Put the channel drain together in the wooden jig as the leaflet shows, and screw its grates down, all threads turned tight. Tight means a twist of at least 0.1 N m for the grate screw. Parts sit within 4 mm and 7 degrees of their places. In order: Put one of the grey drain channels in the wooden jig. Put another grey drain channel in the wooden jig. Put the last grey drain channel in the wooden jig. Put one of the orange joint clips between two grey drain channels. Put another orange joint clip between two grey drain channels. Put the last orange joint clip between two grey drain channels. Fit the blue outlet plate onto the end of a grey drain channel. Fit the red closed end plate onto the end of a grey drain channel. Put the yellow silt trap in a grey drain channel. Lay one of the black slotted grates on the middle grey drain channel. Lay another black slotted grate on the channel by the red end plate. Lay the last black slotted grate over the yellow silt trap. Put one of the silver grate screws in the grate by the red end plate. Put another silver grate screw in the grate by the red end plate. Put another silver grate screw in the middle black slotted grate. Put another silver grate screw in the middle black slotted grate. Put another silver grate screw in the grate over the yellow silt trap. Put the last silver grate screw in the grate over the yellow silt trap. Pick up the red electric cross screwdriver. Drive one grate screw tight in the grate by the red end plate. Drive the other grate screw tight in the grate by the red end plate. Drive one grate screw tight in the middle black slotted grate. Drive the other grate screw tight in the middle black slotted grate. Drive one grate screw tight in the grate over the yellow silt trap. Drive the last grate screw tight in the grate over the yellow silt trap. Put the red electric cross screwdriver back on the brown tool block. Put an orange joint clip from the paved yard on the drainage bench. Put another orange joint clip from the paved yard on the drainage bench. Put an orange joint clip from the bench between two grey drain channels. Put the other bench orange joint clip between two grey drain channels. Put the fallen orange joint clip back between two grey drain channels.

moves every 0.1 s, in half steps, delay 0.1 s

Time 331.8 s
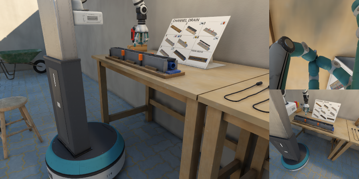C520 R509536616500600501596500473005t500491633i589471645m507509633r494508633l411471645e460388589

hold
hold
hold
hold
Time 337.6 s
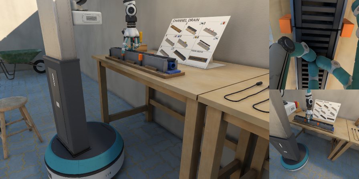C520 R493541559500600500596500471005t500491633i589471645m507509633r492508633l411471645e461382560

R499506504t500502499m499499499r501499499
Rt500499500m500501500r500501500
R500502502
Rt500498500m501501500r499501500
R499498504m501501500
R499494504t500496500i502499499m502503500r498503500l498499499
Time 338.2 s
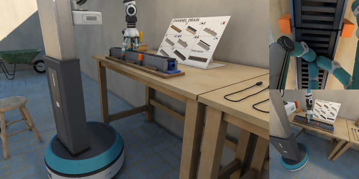C520 R493541559500600500596500471007t500490633i589471645m507510633r492509633l411471645e461382560

R499490502t500492500i510497495m504505500r497505500l490497495
R499484502t500490500i516495491m505507500r495508500l484495491
R500478502r497506500
R501476504i512496491l488496491
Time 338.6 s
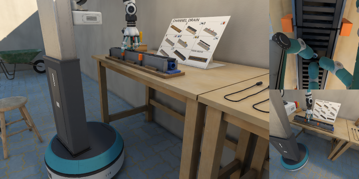C520 R493539559500600500596500471019t500482633i598469641m510514633r489514633l403469641e458380560

R501480504i509497493l491497492
R501486504i507497494l493497494
R499492502l495498496
hold
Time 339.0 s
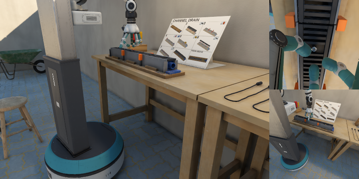C520 R493534559500600500596500471027t500479633i612464630m513517633r487517633l389464630e454377560

Ri502500498
hold
Ri503499497
R501500504t500502500i502499498m499498500r501498500
R501496504t500502499m499499499r501499499
R500494502t500504498i499500500m498497498r502497498l503501502
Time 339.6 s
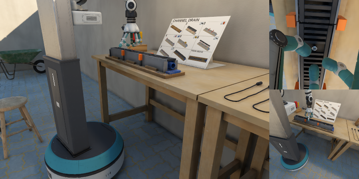C520 R493534559500600500596500471025t500480633i611464631m512517633r488517633l387463629e453377560

R499492502t500501500i502499498m499499500r501499500l500501500
R499492502i503499497l499500499
R499494504t500499501i504499496
hold
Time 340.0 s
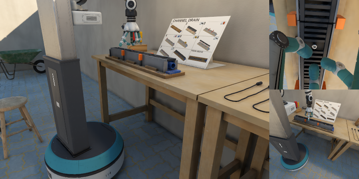C520 R493532559500600500596500471022t500481632i611464631m511516632r489515632l388464629e452376560

Ri503499497
hold
B501500500
Ri502499498 B508500500
B519500500
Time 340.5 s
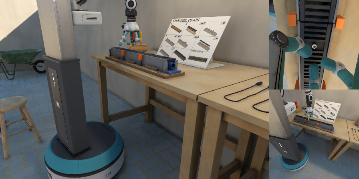C520 R493532559500600500596500471022t500481632i612464630m511516633r489515633l387464629e452376561

Ri501500499 B526501500
B525501500
B516500500
hold
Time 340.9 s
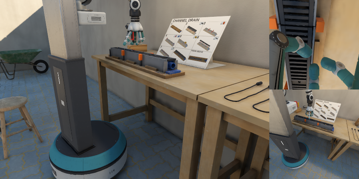C520 R501532568500600499596500471022t500481632i612464630m511516633r489515633l387464629e459376568

R495498495i502499498
hold
hold
Ri501500499
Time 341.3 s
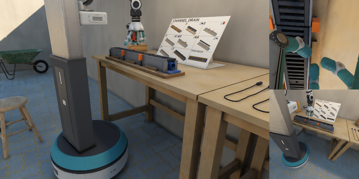C520 R500532567500600500596500471022t500481632i613463629m511516633r489515633l387464629e459376567

hold
hold
hold
R508502523
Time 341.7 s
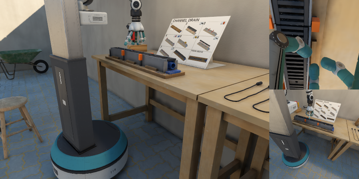C520 R501532567500600500596500471022t500481632i612464630m511516633r489515633l387464629e459376567

R518506547500502500500
R529508571500504500500
R537510590500506500500
R542512601500506500500
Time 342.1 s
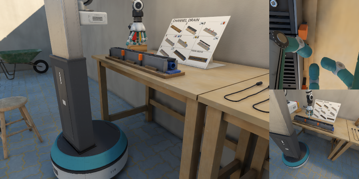C520 R505533578500600500595500469022t500481632i611464631m511516633r489515633l387464629e463379575

R544512606500506500500
R546512608502506500500
R548512607502508500500
R550512605502508500500
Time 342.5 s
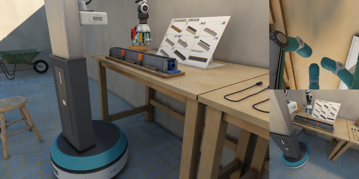C520 R516536601500600499593500464022t500481632i611464631m511516633r489515633l387464629e469386587

R552514604502506500500
R551514603502506500500
R553514602500506500500
R555514602
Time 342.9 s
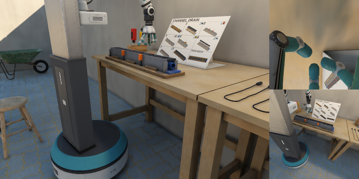C520 R528539624499600499591500459022t500481632i611464631m511516633r489515633l387464629e475396599

R556516599
R562516596501496498500
R565516593501492498500
R568516590502488500500
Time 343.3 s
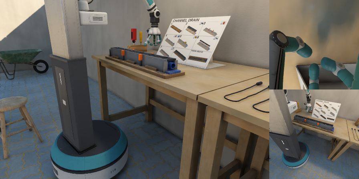C520 R541542645500600499592500460022t500481632i611464631m511516633r489515633l387464629e481410609

R569516585502486500500
R565514576501486498500
R559510568501486498500
R546506552501490498500
